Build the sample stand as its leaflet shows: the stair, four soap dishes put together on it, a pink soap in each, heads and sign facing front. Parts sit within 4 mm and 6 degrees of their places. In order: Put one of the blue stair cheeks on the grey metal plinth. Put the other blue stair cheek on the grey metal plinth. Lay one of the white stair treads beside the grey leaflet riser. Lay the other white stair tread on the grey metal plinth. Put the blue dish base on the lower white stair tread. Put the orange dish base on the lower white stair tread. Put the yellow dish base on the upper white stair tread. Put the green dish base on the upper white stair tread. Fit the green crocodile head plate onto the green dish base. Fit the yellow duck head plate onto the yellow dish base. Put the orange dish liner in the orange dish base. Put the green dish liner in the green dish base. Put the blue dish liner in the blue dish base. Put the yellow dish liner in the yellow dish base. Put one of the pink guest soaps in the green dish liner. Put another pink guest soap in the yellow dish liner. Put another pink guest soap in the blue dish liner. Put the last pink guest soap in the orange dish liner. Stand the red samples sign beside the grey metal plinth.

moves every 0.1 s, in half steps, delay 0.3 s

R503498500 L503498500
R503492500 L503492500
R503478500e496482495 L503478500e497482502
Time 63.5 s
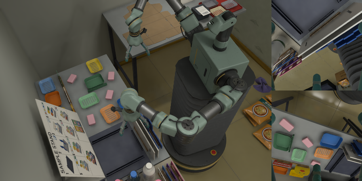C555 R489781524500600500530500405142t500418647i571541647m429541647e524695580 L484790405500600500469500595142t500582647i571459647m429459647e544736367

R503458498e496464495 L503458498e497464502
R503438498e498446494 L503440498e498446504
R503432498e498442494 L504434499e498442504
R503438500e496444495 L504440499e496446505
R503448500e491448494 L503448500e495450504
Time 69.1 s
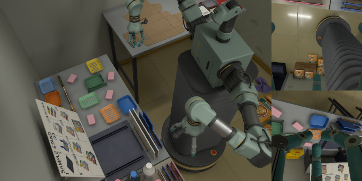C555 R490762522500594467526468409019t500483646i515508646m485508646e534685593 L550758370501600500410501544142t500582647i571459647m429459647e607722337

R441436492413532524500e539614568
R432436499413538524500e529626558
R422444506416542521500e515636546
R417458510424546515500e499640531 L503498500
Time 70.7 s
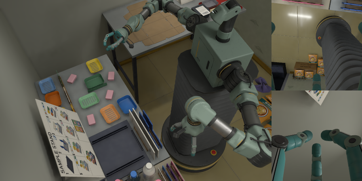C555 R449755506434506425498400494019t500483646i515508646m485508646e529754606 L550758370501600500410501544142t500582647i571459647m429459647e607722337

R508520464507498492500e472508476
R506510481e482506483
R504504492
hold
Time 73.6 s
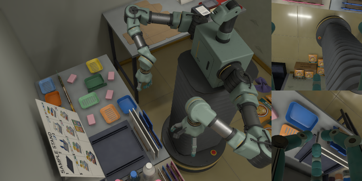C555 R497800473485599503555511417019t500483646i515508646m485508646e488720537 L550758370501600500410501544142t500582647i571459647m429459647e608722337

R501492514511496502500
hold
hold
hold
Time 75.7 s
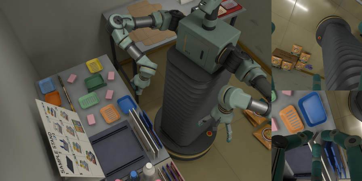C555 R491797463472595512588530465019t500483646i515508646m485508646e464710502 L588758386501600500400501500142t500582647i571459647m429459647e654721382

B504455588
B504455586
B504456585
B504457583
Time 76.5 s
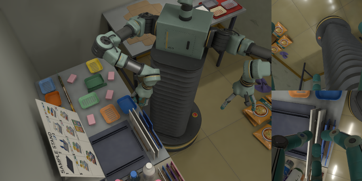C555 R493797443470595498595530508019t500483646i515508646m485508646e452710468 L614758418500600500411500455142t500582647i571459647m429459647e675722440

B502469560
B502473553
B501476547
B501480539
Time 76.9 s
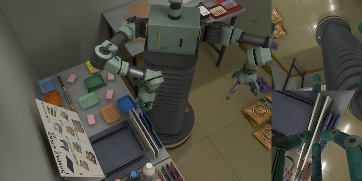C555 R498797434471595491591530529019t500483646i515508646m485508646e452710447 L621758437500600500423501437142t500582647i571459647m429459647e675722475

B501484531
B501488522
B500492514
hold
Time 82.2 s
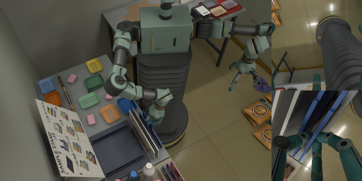C555 R511828426473595486584531544006t500484648i507505648m493504647e466736430 L624758449500600501432501426142t500582647i571459647m429459647e671722495

R498468501503500490500t500515492m515490489e468492504
R498450501510500480500
R497442502516500468500
R497428502517500467500t500514493
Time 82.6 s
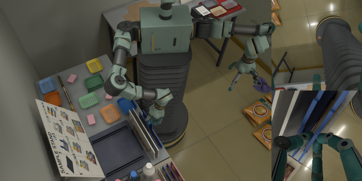C555 R511827426474596486585529544003t500486647i506505646m495505646e465736430 L624758449500600501432501426142t500582647i571459647m429459647e671721495

R497410502515500471500i485490489
R500388503510500480500
R501374502
R499376498502494496500
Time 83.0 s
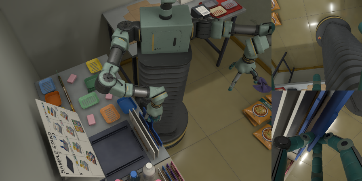C555 R511816426490599495588511546002t500488646i505505646m495505646e451732433 L623758449500600501432501426142t500582647i571459647m429459647e671721495

R491390492502484499500
R479408479502472499500
R464422459503462500500
R446436435501452502500
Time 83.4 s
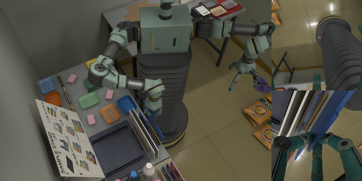C555 R511797426495600497587506549002t500488646i505505646m495504646e447719436 L624758449500600500432501426142t500582647i571459647m429459647e671721495

R429448416501442502500
R417462400501436502500
R411478392501432502500
R409494386500430503500
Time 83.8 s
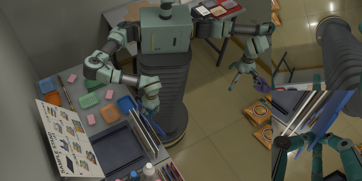C555 R504786417496600497573505568002t500488646i505505646m495504646e440715440 L623758449500600500432501426142t500582647i571459647m429459647e671721495

R407506384500430503500
R409522386500430503500
R408536389500430503500
R413552395500430503500
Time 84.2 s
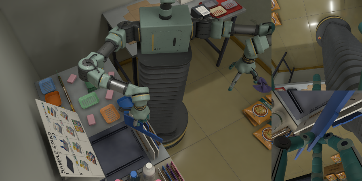C555 R490784398496600496542505591002t500488646i505505646m495504646e435722441 L623758449500600500432501426142t500582647i571459647m429459647e671721495

R418568402498430504500
R428584414498432504500
R438596429497434502500
R453602445497440502500
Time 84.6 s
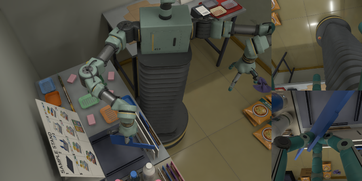C555 R477791380497600496505504600002t500488646i505505646m495504646e436734439 L623758449500600500432501426142t500582647i571459647m429459647e671721495

R469602463497444502500
R480592477497454502500
R492574489497462502500
R495550496496476501500
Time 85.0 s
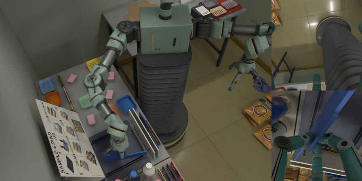C555 R468807370498600495470504595002t500488646i505505646m495504646e441747438 L623758449500600501432501426142t500582647i571459647m429459647e671721495

R500526500497486500500
hold
hold
hold
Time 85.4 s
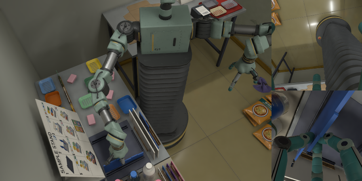C555 R467818368498600493455505589002t500488646i505505646m495504646e443753438 L623758449500600501432501426142t500582647i571459647m429459647e671721495

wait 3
R501496504
hold
hold
R498496504
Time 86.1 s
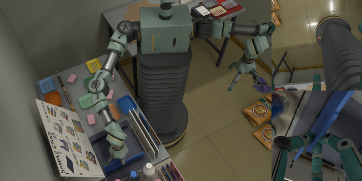C555 R467818368498600493454505589002t500488646i505505646m495504646e443753438 L623758449500600501432501426142t500582647i571459647m429459647e671721495

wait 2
R498498504
R498502504498498501500
R498508504497498502500
R498510504
R498512504
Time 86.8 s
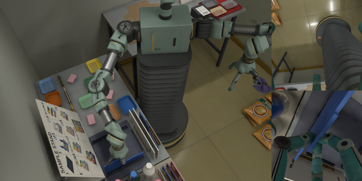C555 R467818368498600493454505589002t500488646i505505646m495504646e443754438 L623758449500600501432501426142t500582647i571459647m429459647e671721495

R498512504
R498512504
R498510504
R501508504
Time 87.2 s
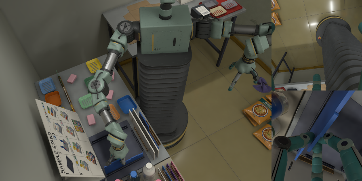C555 R467820368497600492453506588002t500488646i505505646m495504646e442754439 L623758449500600501432501426142t500582647i571459647m429459647e671721495

R504506505
R505506506499500498500
R502506506500500497500
R498506504502500496500
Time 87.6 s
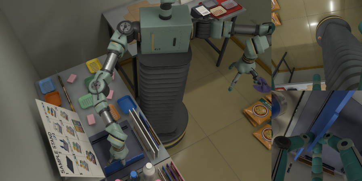C555 R467823368497600492453506588002t500488646i505505646m495504646e443756439 L623758449500600501432501426142t500582647i571459647m429459647e671721495

R496508501502500493500
R493510500502500493500
R493510500
R493510500502500496500
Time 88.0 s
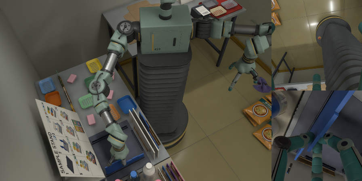C555 R467824368499600493453506588002t500488646i505505646m495504646e443757439 L623758449500600500432501426142t500582647i571459647m429459647e671721495

R496508501
R497506502
hold
R498500504
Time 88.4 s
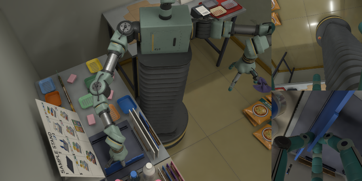C555 R466826368502600494453506588002t500488646i505505646m495504646e444758439 L623758449500600501432501426142t500582647i571459647m429459647e671721495

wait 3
Rt500510496i488492493m511492493
Rt500503499i496497498m504497498
Rt500499500i501500500m499500500
Rt500498500i502501500m498501500
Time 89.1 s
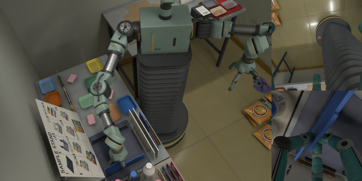C555 R466827368502600494453506588003t500487647i506505647m494505646e444759439 L623758449500600500432501426142t500582647i571459647m429459647e671721495

Rt500497499i503501499m497502499
Rt500496499i503502499m497502499
Ri503502500
Rt500499500i505503500m495502500
R500494503t500502501i505502501m496502501
R500480503t500502501m496501501
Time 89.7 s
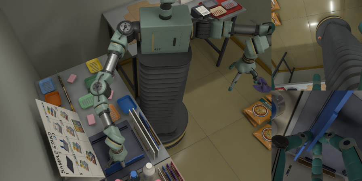C555 R466827368502600494453506588011t500483646i509507646m491507645e444759439 L623758449500600501432501426142t500582647i571459647m429459647e671721495

R500464503
R498452504
R498450504t500499500
R498464504
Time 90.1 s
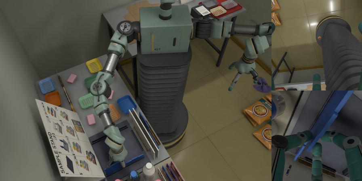C555 R466826368502600494453506588016t500484647i514509647m487508646e444758439 L623758449500600501432501426142t500582647i571459647m429459647e671721495

hold
R500490503
hold
hold
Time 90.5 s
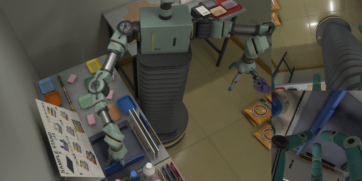C555 R466819368502600494453506588017t500483647i514509647m486508646e442755439 L623758449500600500432501426142t500582647i571459647m429459647e671721495

hold
R506490515497512500500
R516484531496524498500e472490509
R533478553493542498500
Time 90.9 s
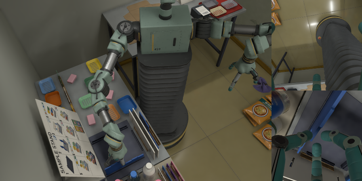C555 R466819368502600494453506588017t500483647i514509647m486508646e442754438 L623758449500600501432501426142t500582647i571459647m429459647e671721495

R546478573492556496500
R558480589489568496500
R564484597489574496500
R567488602489578498500
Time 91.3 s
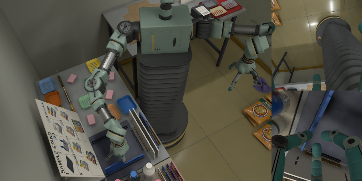C555 R471816374501600490471510595018t500483647i514509647m486508646e435753441 L623758449500600501432501426142t500582647i571459647m429459647e671722495

R567490602489580498500
R569492601488580501500
R569494601488580501500
R569496601490580503500
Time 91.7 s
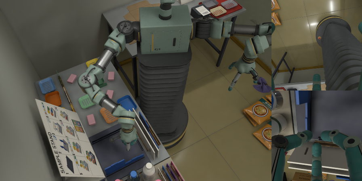C555 R481814389497599483512517598018t500483647i514509647m486508646e429750444 L623758449500600501432501426142t500582647i571459647m429459647e671722495

R569498601491580504500
R568498596492578506500
R564500592490574507500
R556504581493566508500
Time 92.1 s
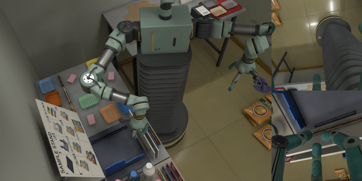C555 R492814405487597481552523582018t500483647i514509647m486508646e434745441 L623758449500600501432501426142t500582647i571459647m429459647e671722495

R546508571495558506500
R533510553496544505500
R522510539498534504500
R511508522
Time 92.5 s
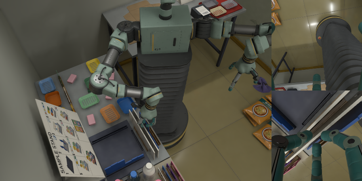C555 R502815419476596483577529556018t500483647i514509647m486508646e449738434 L624758449500600501432501426142t500582647i571459647m429459647e671722495

R504504512498510501500
hold
hold
hold
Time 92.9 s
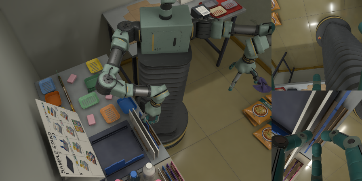C555 R505816423472595486584531544018t500483647i514509647m486508646e455737432 L623758449500600501432501426142t500582647i571459647m429459647e671722495

hold
R500514500502500499500
R500530500
R500546500
R498550501
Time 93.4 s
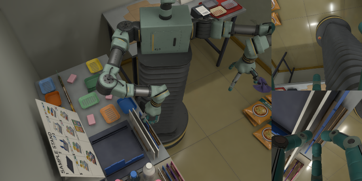C555 R505816424472595485584532543018t500483647i514509647m486508646e455737432 L623758449500600501432501426142t500582647i571459647m429459647e671722495

R498546501
R500540503
R498526504
hold
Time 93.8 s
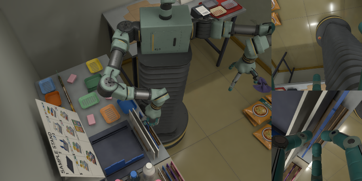C555 R505825423472595486584531544018t500483647i514509647m486508646e456743432 L623758449500600501432501426142t500582647i571459647m429459647e671722495

hold
hold
hold
R498498501
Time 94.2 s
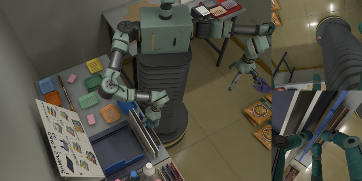C555 R505828423472595486585531544018t500483647i514509647m486508646e456746433 L623758449500600501432501426142t500582647i571459647m429459647e671722495

Rt500504500i496497500m503498501
Rt500505500
Rt500505500i495497500m504497500
Rt500501500i495497500m505497500
Rt500500499i495496499m506496499
Rt500500499i494496499m506496499
